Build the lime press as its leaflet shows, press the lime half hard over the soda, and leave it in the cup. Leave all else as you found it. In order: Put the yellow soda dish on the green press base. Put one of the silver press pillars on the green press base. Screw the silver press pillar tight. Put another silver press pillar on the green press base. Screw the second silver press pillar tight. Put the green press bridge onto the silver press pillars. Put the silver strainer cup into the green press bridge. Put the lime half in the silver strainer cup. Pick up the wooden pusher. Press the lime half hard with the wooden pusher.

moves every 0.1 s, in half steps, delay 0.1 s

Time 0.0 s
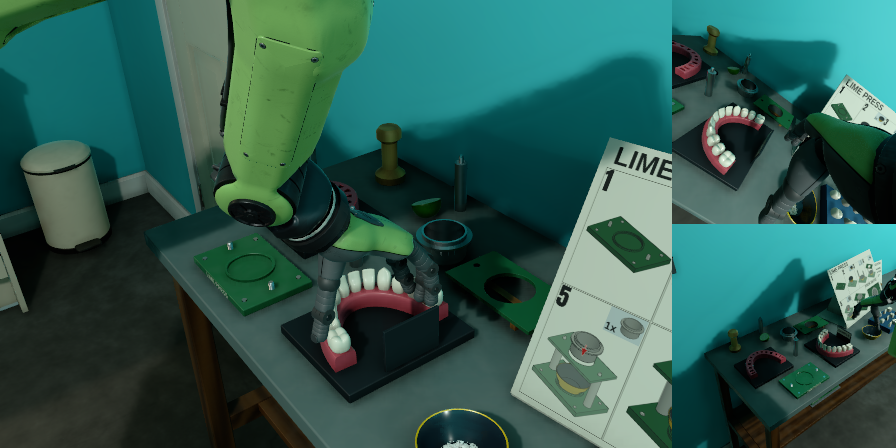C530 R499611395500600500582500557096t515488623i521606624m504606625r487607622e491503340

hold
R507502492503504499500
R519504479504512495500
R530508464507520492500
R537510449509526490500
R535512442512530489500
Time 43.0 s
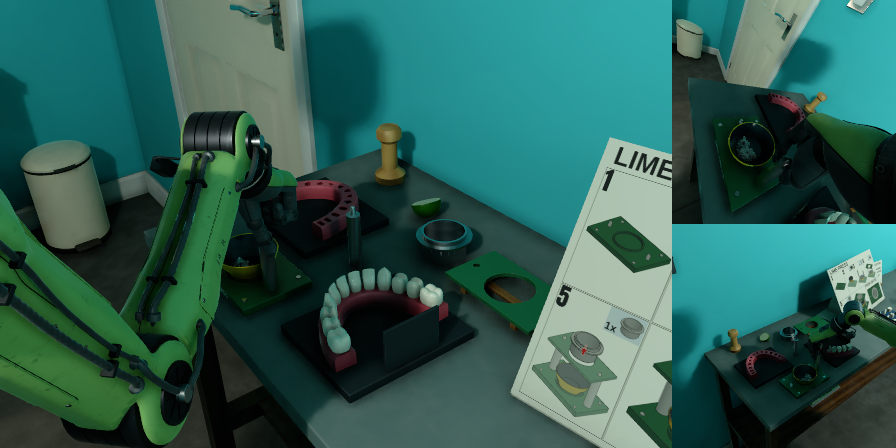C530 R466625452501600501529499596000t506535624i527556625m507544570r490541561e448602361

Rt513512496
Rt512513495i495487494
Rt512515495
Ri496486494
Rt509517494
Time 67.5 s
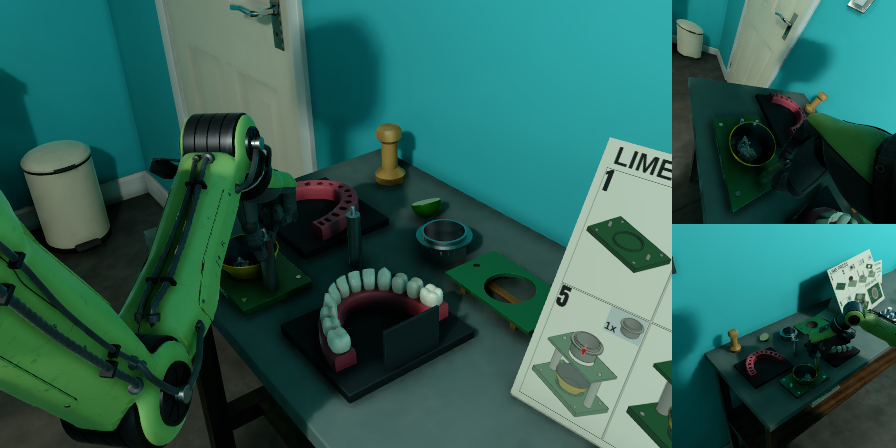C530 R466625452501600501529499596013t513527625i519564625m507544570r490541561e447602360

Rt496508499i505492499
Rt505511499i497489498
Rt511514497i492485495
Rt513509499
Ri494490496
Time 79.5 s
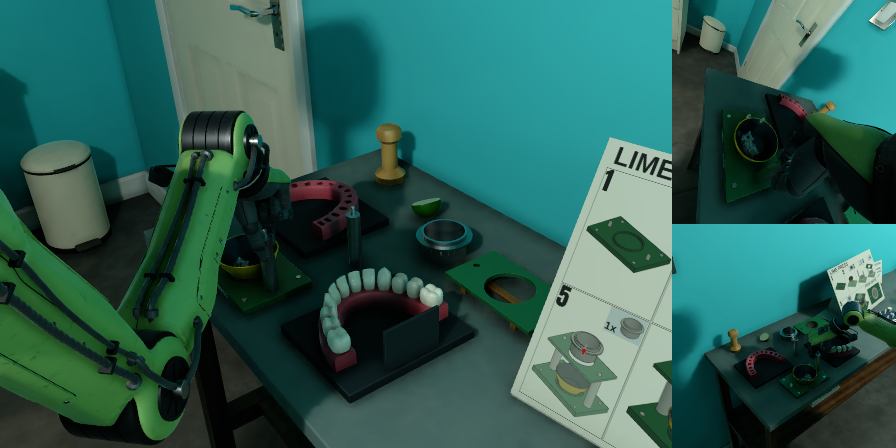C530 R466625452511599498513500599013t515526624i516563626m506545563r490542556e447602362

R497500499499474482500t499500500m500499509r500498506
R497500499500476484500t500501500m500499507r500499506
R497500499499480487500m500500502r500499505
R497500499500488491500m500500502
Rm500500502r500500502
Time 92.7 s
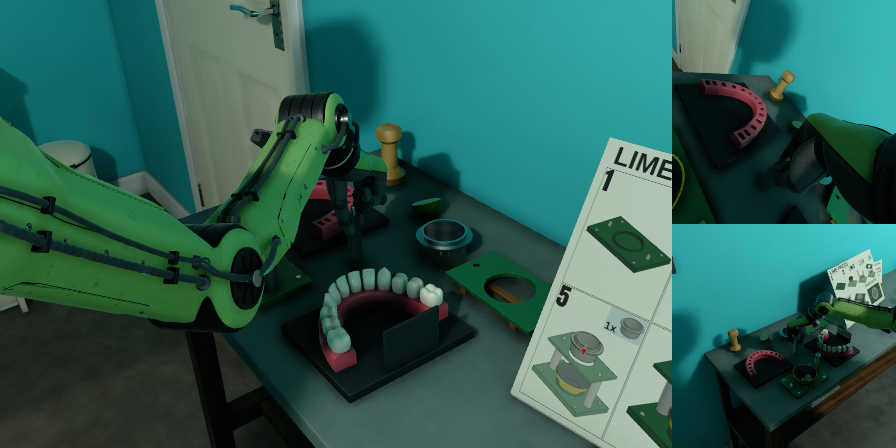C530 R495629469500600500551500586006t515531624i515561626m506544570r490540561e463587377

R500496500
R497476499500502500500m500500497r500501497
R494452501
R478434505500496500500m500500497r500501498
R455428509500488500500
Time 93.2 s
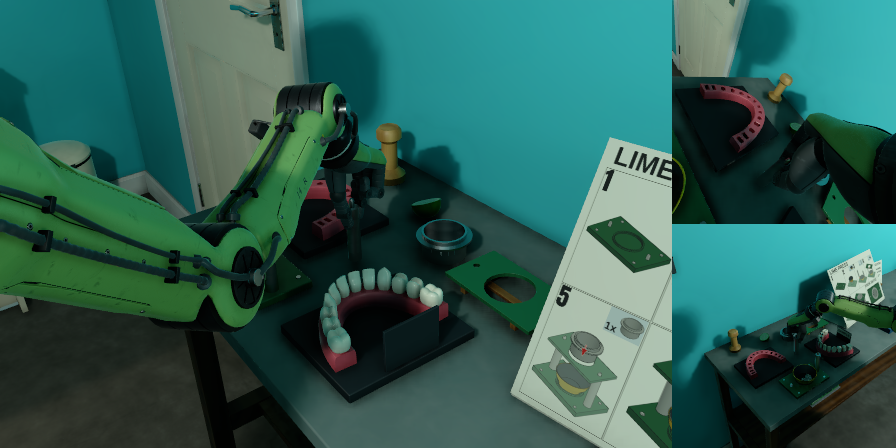C530 R495624469500600500552500586006t515531624i515561626m506544566r490541557e463586377

R426438516500480500500t502515496m500500497r500501499
R409454521500472500500
R397472525498468501500
R395486524498466501500
R392498523500466500500
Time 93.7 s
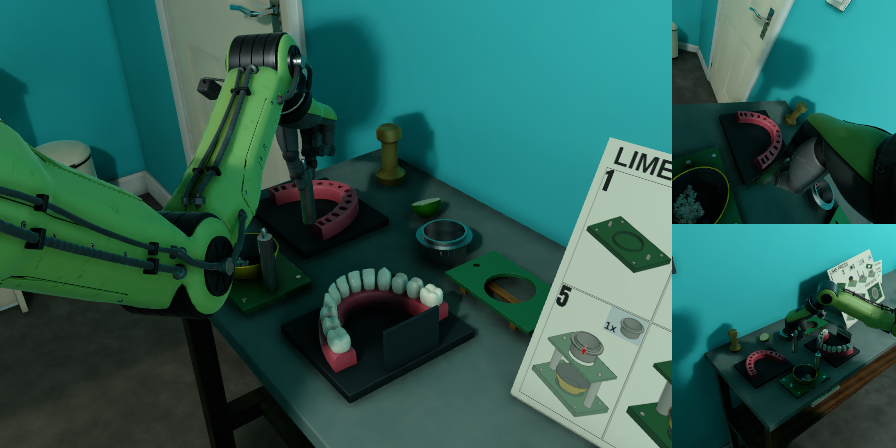C530 R477610473500600500535500594006t515531625i515561626m506544563r490542556e455585382

R394508522500466500500
R402524522500470500500
R417536519500476500500
R445546512500484500500
R472542507500492500500
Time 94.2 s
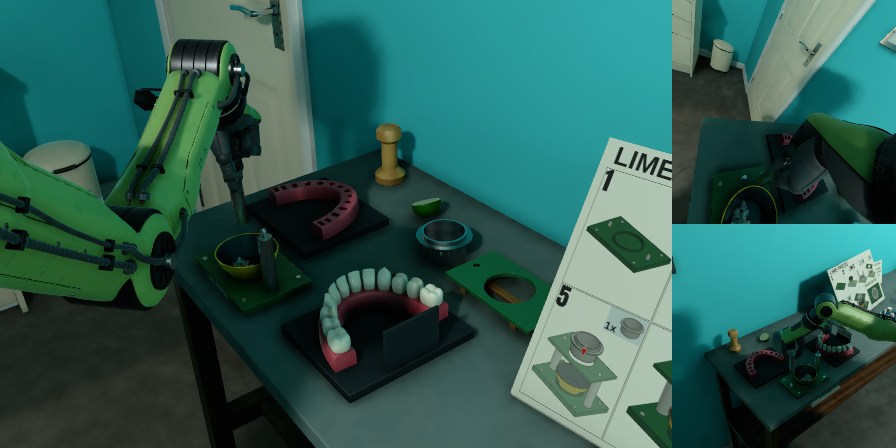C530 R452614478500600499508501600006t515531625i515561626m506544563r490542556e441585385

R488528502
R494512501
R497504499
hold
hold
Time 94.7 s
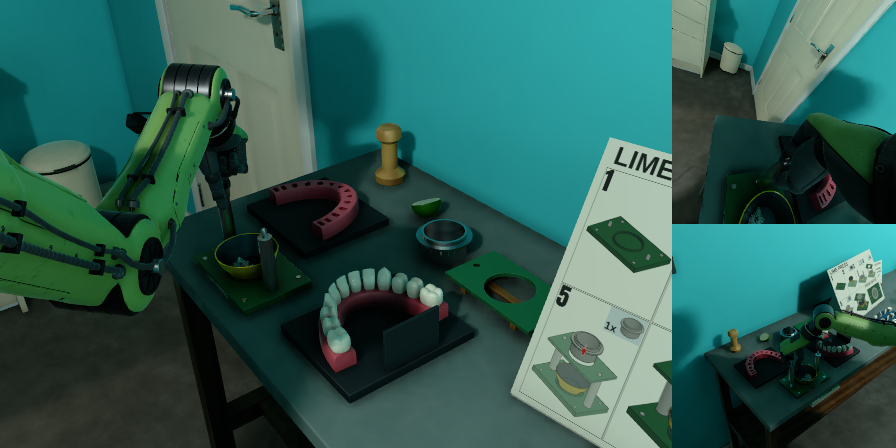C530 R448621479500600499504501600006t515531625i515561626m506544563r490542556e439586385

hold
R500500500
R498504501
R498508501501502502500
R498510501
R499510498
R499510498501502502500
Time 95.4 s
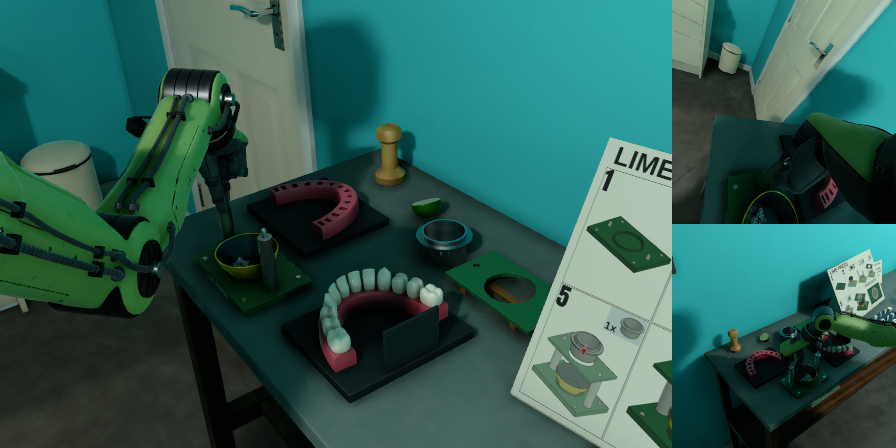C530 R447622480500600500505500600006t515531625i515561626m506544563r490542556e439586384

R499510498
R500510500503502501500
R500508500
hold
hold
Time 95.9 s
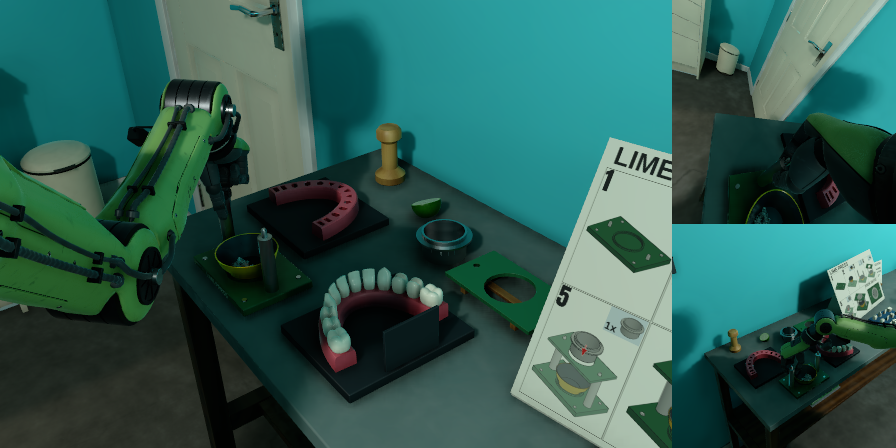C530 R447625479499600501506499600006t515531625i515560626m506544563r490542556e439588383

Rt501514496i502487496m500500501
Rt500501499i500499499m500500502r500500502
Rt500495500i500505500m500500503r500499502
Rt497496500i504504500r500499503
Rt492499500i509501500m500500502
Rt488504500i512496500m500500502r500500502
Rt488506500i510494500
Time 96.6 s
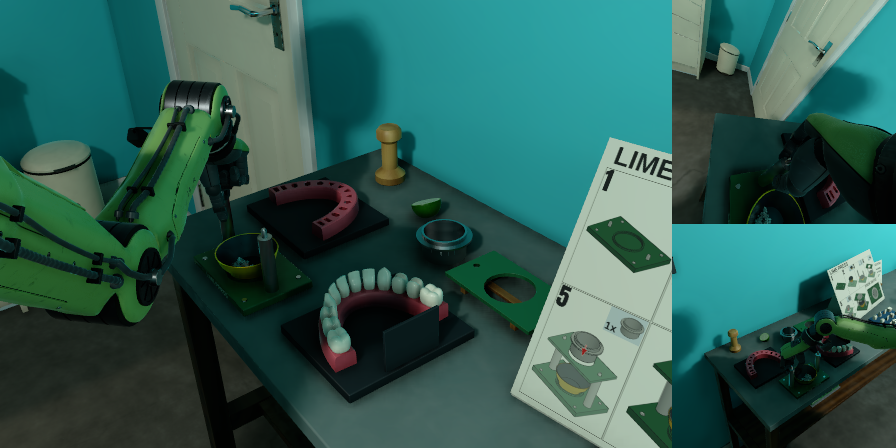C530 R447625479499600501506499600012t512528624i520565626m506544566r490541559e439588383

Rt495508500i504492499m500500502r500500502
Rt504511500i497489498
Rt511514498i493486496
Rt514509499
Rm500500501
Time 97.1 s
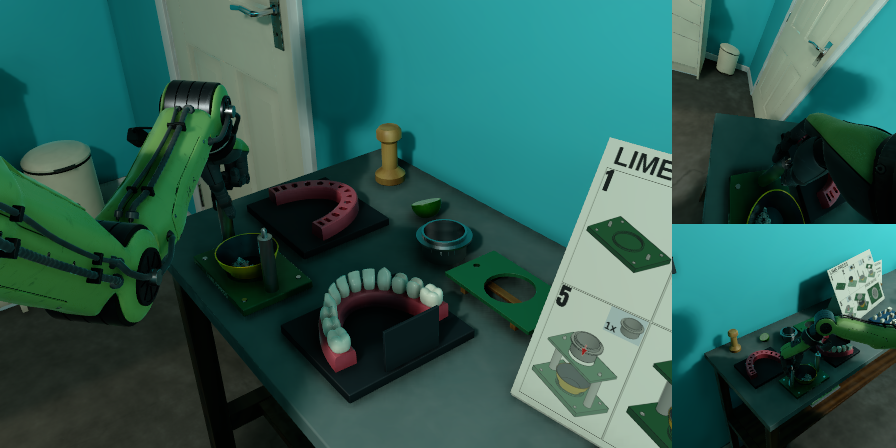C530 R447625479499600501506499600000t503537625i527556626m506544568r490541561e439588383

Rt513509498
Rt512511497i495489495r500500501
Rt512512496
Rt512513495i494487494
Rt512514495
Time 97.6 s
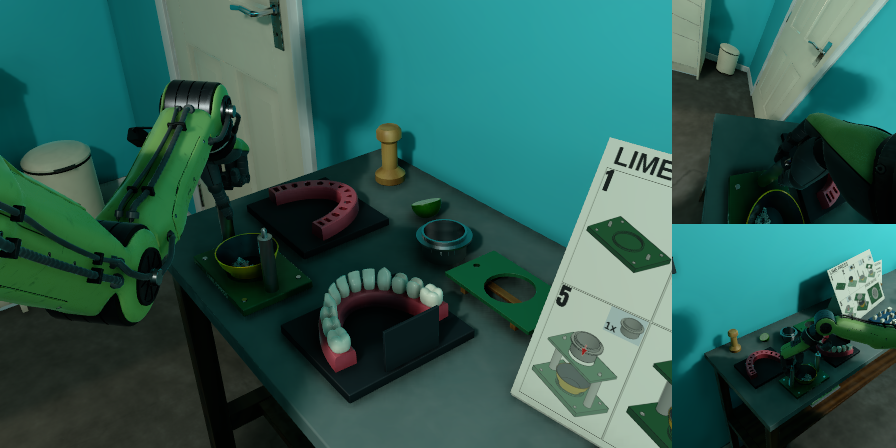C530 R447625479499600501506499600002t507534625i523558626m506544569r490541562e439588383

Rt512515495i497486495
Ri499485495
Rt504500500i497501500
Rt502498500i498503500
Rt501496500i499505500
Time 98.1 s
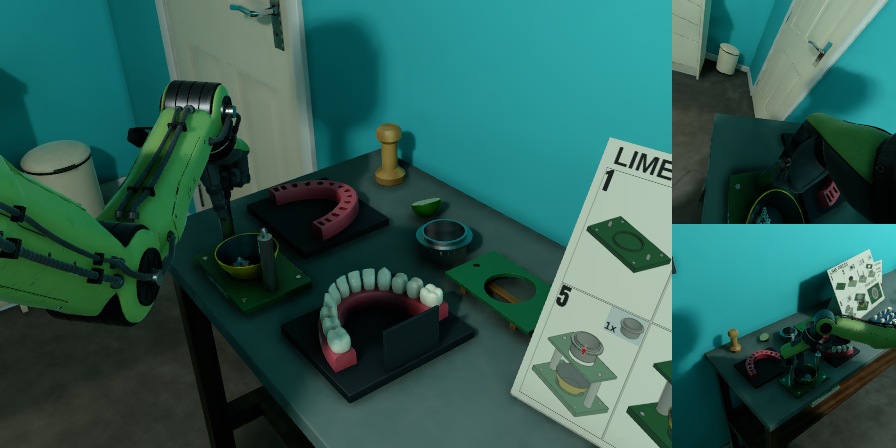C530 R447625479499600501506499600007t515531625i515561626m506544569r490541562e439588383

Rt500497499i501503499
Rt494499499i506501499
Rt488502500i511498500
Rt486506500i512495500
Rt491508500i508493500
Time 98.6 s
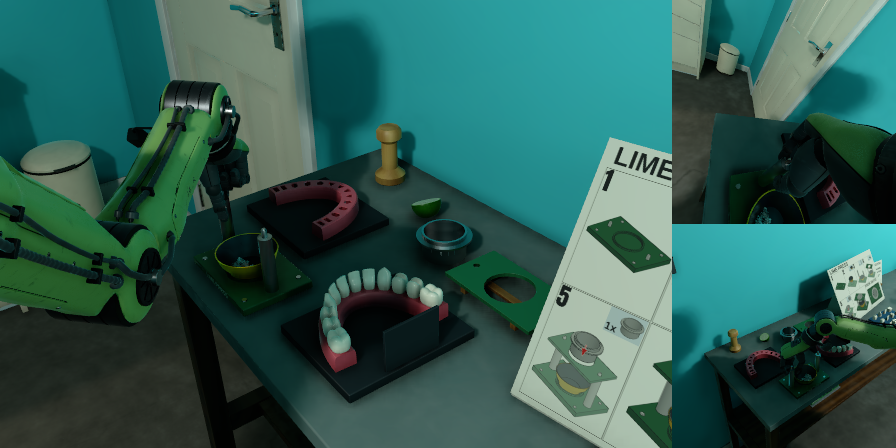C530 R447625479499600501506499600011t510528624i521564626m506544569r490541562e439588383

Rt501510500i501490499
Rt509513499i495487497
Rt512514498i493485495
Rt513509499i494489496
hold
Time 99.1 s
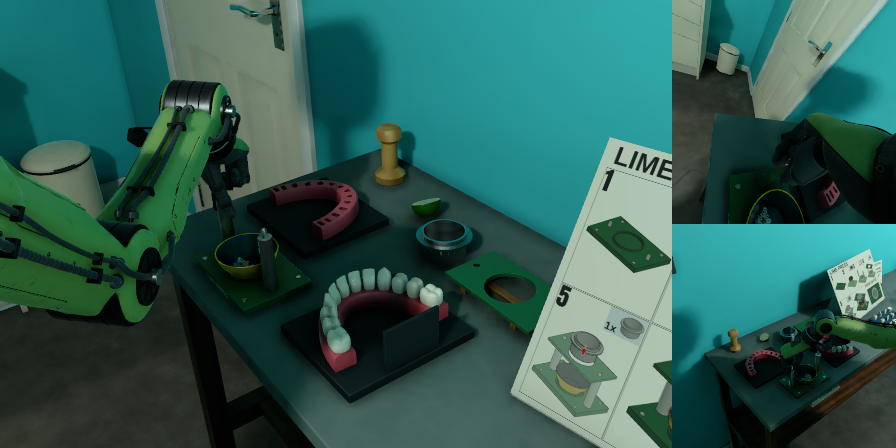C530 R447625479499600501506499600000t504537625i527555626m506544569r490541562e439588383

Rt513509497i495489495
Ri495488494
Rt513512495i495488494
Rt512514495i495487494
Rt512515495i496486495
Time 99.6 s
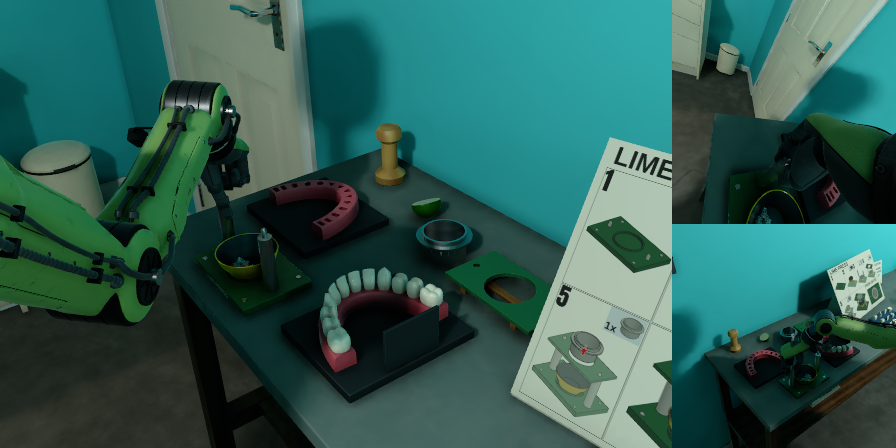C530 R447625479499600501506499600003t508533625i523558626m506544569r490541562e439588383

hold
hold
Rt503499500i498501500
Rt502496500i498504500
Rt501496499i498505499
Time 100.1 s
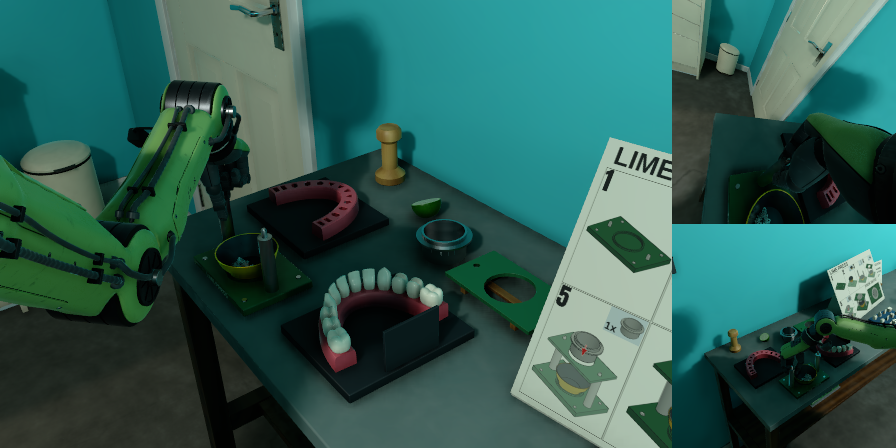C530 R447625479499600501506499600007t515531625i516561626m506544569r490541562e439588383

R500500500t496498499i503503499
Rt490501500i509500500
Rt487505500i513495500
Rt488506500i511493500
Rt497509500i504492499
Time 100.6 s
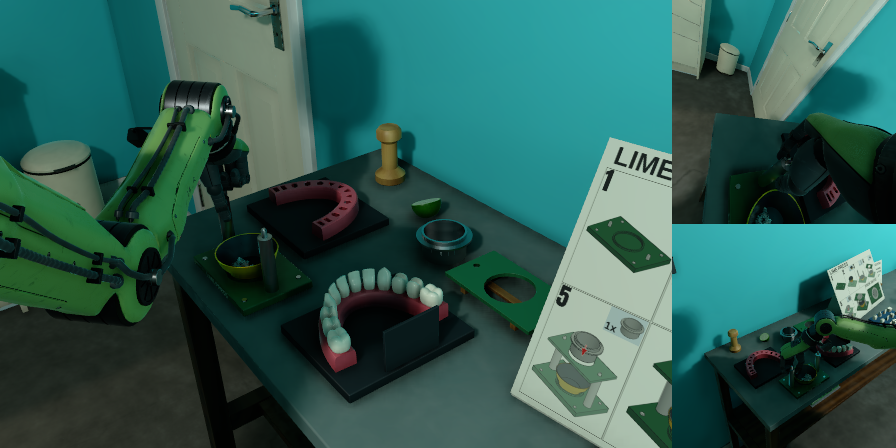C530 R447625479499600501506499600010t507529625i524564626m506544569r490541562e439588383

Rt505512499i496488498
Rt512515498i493485496
Rt513509499i494489497
hold
Rt513509498i495489495
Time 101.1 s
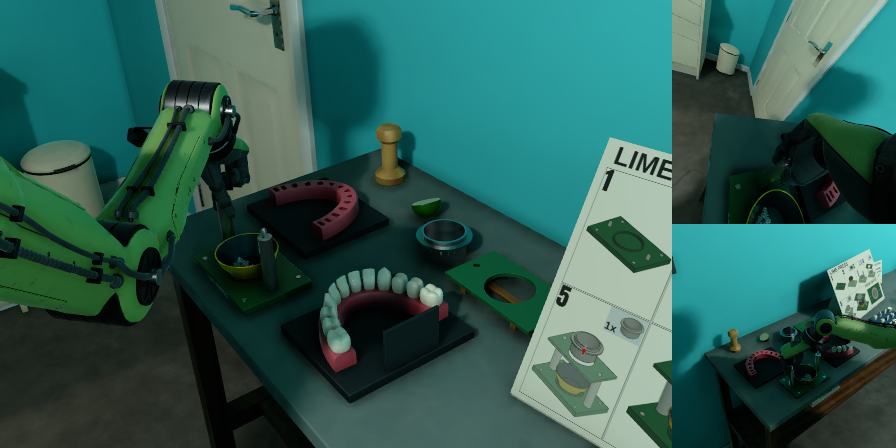C530 R447625479499600501506499600000t504537625i526555626m506544569r490541562e439588383

Rt512511497i495489495
Rt512512496i494488494
Rt512513495
Rt512515495i496486494
hold
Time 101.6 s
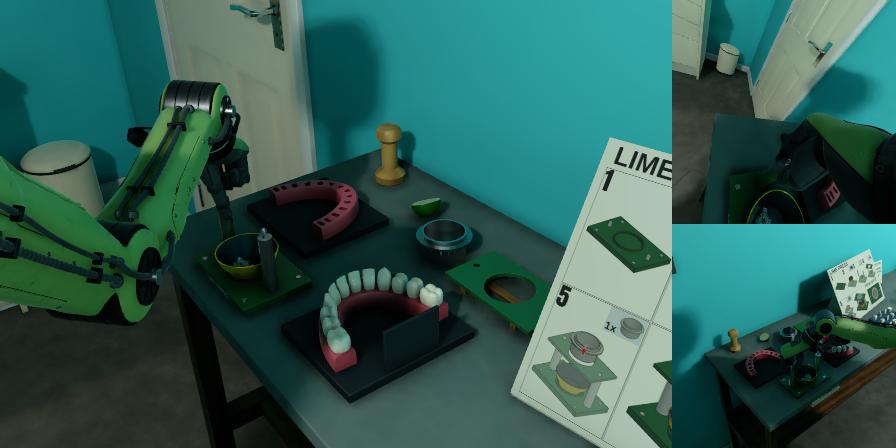C530 R447625479499600501506499600004t509532625i520559626m506544569r490541562e439588383

Rt510517495i499485495
Rt504500499i498501500
Rt503497499i498504500
Rt502496500i499505500
Rt499497500i502503500
